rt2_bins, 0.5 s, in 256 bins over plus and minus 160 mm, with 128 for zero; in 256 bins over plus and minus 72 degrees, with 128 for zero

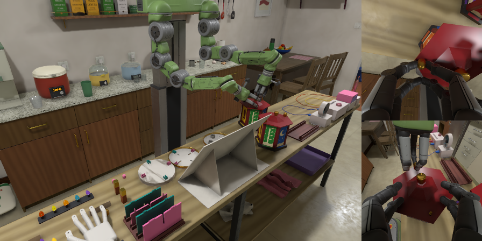R 540 126 180, 14 81 -57, 98 -17 0, 80, tips 18 -48 147, 18 48 147, -18 48 147, -18 -49 146. L 524 231 174, -17 -3 -98, 16 -99 0, 10, tips 19 13 146, 18 -14 146, -18 -5 142, -18 5 142. Base. Camera 1258 -1021 709, -68 57 -46, 64 77 0

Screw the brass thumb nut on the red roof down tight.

0 128 128 128 128 128 128 93 128 128 128 128 128 128 128 128 128 128 128 128 130 137 128 128 128 59 255 127 130 130 128 125 131 128 125 131 128 131 132 128 128 128
